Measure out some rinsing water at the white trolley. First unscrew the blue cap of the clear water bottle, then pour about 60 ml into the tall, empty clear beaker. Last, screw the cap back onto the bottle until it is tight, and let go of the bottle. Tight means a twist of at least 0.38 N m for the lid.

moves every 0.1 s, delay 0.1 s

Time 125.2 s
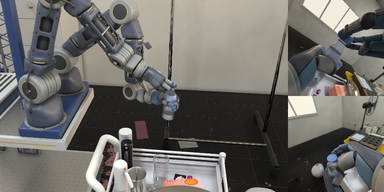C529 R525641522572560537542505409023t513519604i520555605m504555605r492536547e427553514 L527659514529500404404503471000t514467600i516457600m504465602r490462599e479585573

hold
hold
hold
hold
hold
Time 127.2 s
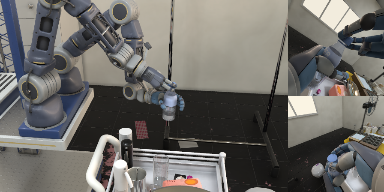C529 R525641522572560537542505409023t512520604i520555605m504556606r492536547e427554514 L527659514529500404404503471056t512500604i518431605m504432605r490431602e479585573

Lt504450486i499527493m500514496
Lt501477496i500512498m500506499r500501500
Lt499520502i500490502m500493502r500497500
Lt499530504i501484503m500487503r500495500
Lt499526502i500485501m500488501r500493500
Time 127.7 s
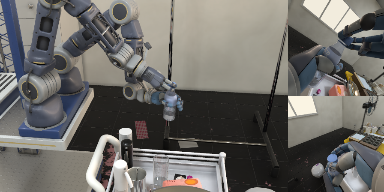C529 R525641522572560537542505409023t512520604i520555605m504556606r492536547e427554514 L527659514529500404404503471022t513476603i517443604m504440604r490435602e479585573

Lt500520499i500482500m500484500r500486500
Ri497482493m501483492 Lt500513499i500484500r500487500
Lt500506500i500491500
Li500499500
L498499503t500489502i500505501m500503500r500505500
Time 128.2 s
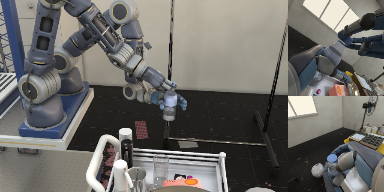C529 R525641522571560537542505409023t511519604i518555605m505556605r492536547e427554514 L527659514529500404404503471078t512508604i518416605m503419606r489419602e479585573

L496499511
L493499521
L491499530t500502499i500498499m500497500r500495500
L490499534
L489499535t500504499r500496500
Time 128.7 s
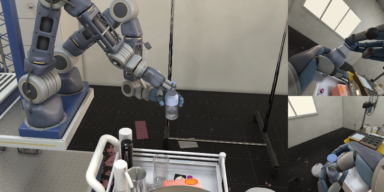C529 R525641522571560537542506409023t512519604i518555605m505555605r492536547e427554514 L525659522529501404404503471065t512499606i518421606m503421606r489422602e479584577

L489499533e498497515
L491499526
L494499517
L497499508
hold
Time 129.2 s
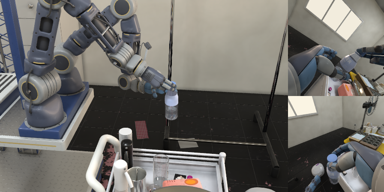C529 R525641522571559537542506409023t512519604i518555605m505555605r492536547e427554514 L520659537529501404404503471071t512502605i518418605m503419605r489418602e478582585

L500499500
hold
hold
hold
hold
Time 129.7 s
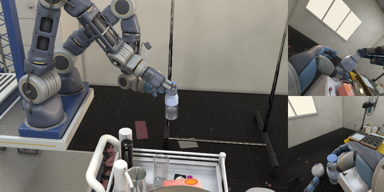C529 R525641522571559537542506409023t512519604i518555605m505555605r492536547e427554514 L520659538529500404404503471071t512502605i518418605m503418605r489418602e478582585

hold
hold
hold
hold
hold
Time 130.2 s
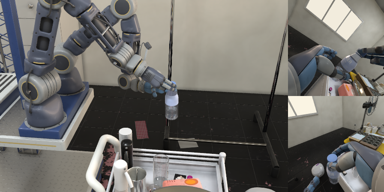C529 R525641522571559537542506409023t512519604i518555605m505555605r492536547e427554514 L520659538529500404404503471071t512502605i518418605m503418605r489418602e478582585

hold
hold
hold
Ri500483494
hold
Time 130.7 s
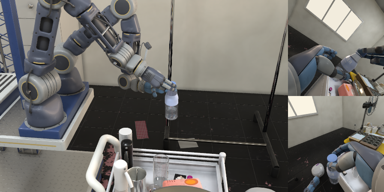C529 R525641522571559537542506409023t512519604i518555605m505555605r492536547e427554514 L520659538529500404404503471071t512502605i518418605m503418605r489418602e478582585

hold
hold
hold
hold
hold
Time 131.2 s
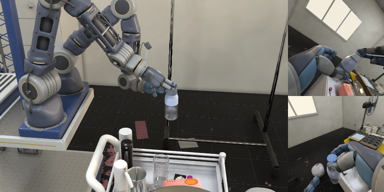C529 R525641522571559537542506409023t512519604i521555605m506555605r492536547e427554514 L520659538529500404404503471071t512502605i518418605m503418605r489418602e478582585

hold
hold
hold
hold
hold
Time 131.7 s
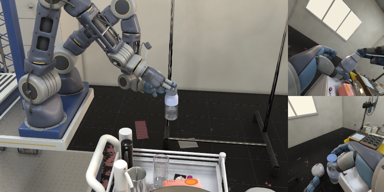C529 R525641522571559537542506409023t512519604i521555605m506555605r492536547e427554514 L520659538529500404404503471071t512502605i518418605m503418605r489418602e478582585

hold
hold
Rt505532487i497484494
hold
hold
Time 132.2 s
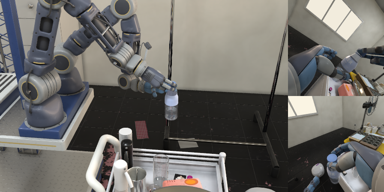C529 R525641522571559537542506409023t512519604i521555605m506555605r492536547e427554514 L520659538529500404404503471071t512502605i518418605m503418605r489418602e478582585

hold
hold
hold
hold
hold
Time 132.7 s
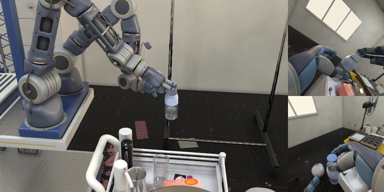C529 R525641522571559537542506409023t513519604i520555605m506555605r492536547e427554514 L520659538529500404404503471071t512502605i518418605m503418605r489418602e478582585

hold
hold
hold
hold
hold
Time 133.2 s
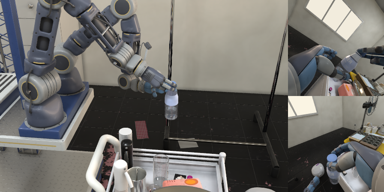C529 R525641522571559537542506409023t513519604i520555605m506555605r492536547e427554514 L520659538529500404404503471071t512502605i518418605m503418605r489418602e478582585

hold
hold
hold
hold
hold
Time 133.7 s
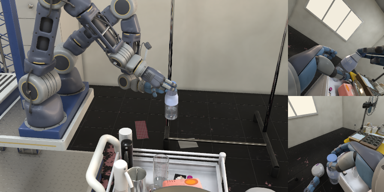C529 R525641522571559537542506409023t513519604i520555605m506555605r492536547e427554514 L520659538529500404404503471071t512502605i518418605m503418605r489418602e478582585

hold
hold
hold
hold
hold
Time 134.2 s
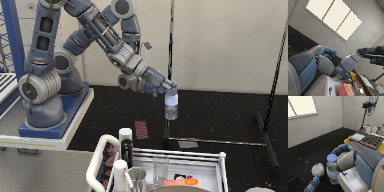C529 R525641522571559537542506409023t513519604i520555605m506555605r492536547e427554514 L520659538529500404404503471071t512502605i518418605m503418605r489418602e478582585

hold
hold
hold
hold
hold
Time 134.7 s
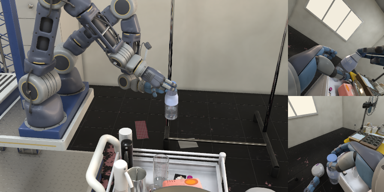C529 R525641522571559537542506409023t513519604i520555605m506555605r492536547e427554514 L520659538529500404404503471071t512502605i518418605m503418605r489418602e478582585

hold
hold
hold
hold
hold
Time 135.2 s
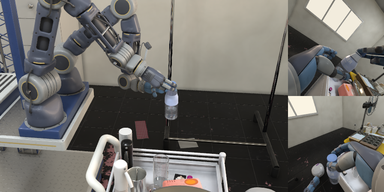C529 R525641522571559537542506409023t513519604i520555605m506555605r492536547e427554514 L520659538529500404404503471071t512502605i518418605m503418605r489418602e478582585

hold
hold
hold
hold
hold
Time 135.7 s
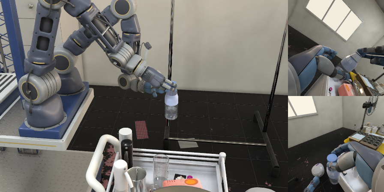C529 R525641522571559537542506409023t513519604i520555605m506555605r492536547e427554514 L520659538529500404404503471071t512502605i518418605m503418605r489418602e478582585

hold
hold
hold
hold
hold
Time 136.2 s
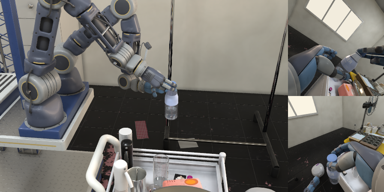C529 R525641522571559537542506409023t513519604i520555605m506555605r492536547e427554514 L520659538529500404404503471071t512502605i518418605m503418605r489418602e478582585

hold
hold
hold
hold
hold
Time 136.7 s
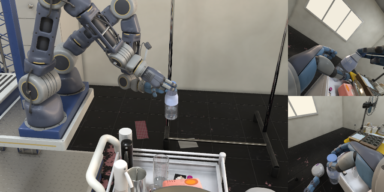C529 R525641522571559537542506409023t513519604i520555605m506555605r492536547e427554514 L520659538529500404404503471071t512502605i518418605m503418605r489418602e478582585

hold
hold
hold
hold
hold
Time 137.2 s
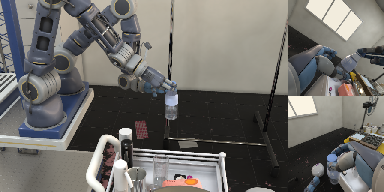C529 R525641522571559537542506409023t513519604i520555605m506555605r492536547e427554514 L520659538529500404404503471071t512502605i518418605m503418605r489418602e478582585

hold
hold
hold
hold
hold
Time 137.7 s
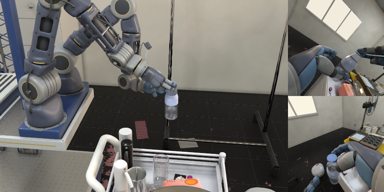C529 R525641522571559537542506409023t513519604i520555605m506555605r492536547e427554514 L520659538529500404404503471071t512502605i518418605m503418605r489418602e478582585

hold
hold
hold
hold
hold
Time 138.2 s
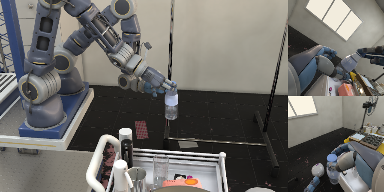C529 R525641522571559537542506409023t513519604i520555605m506555605r492536547e427554514 L520659538529500404404503471071t512502605i518418605m503418605r489418602e478582585

hold
hold
hold
hold
hold
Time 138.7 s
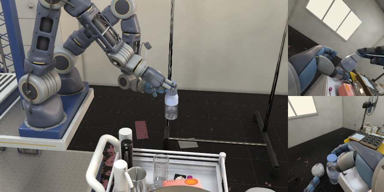C529 R525641522571559537542506409023t513519604i520555605m506555605r492536547e427554514 L520659538529500404404503471071t512502605i518418605m503418605r489418602e478582585

hold
Rt505533487
hold
hold
hold
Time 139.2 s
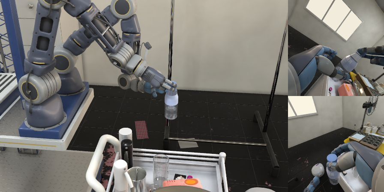C529 R525641522571559537542506409023t514519604i520555605m506555605r492536547e427554514 L520659538529500404404503471071t512502605i518418605m503418605r489418602e478582585

R507502491 L499495508
R516504481499501500500 L500489518
R523507471498501501500 L501484527
R529508464498501501500 L501482534
R531509461498502501500 L500480536
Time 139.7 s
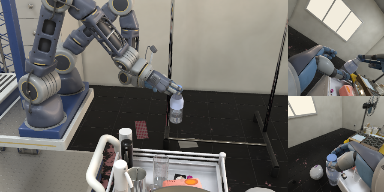C529 R531643515571561535541505409023t515519604i520555605m506555605r492536547e432556510 L520655545529500404404503471071t512502605i518418605m503418605r489418602e475578589

R531509462 L500479537
R531510462498501500500t502533486m499485493 L500479537
R530514462498502500500 L501480535
R528521466498502500500 L501484529
R524529470498501501500 L500488522
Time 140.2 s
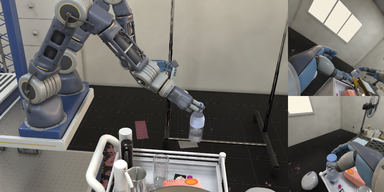C529 R549650494571563531539502408023t515519604i520555605m505555605r492536547e447565499 L521644565529500404404503471071t512502605i518418605m503418605r489418602e463569599

R517538478 L499493512
R511545485499501500500
R506548492
R502547498
R499541500
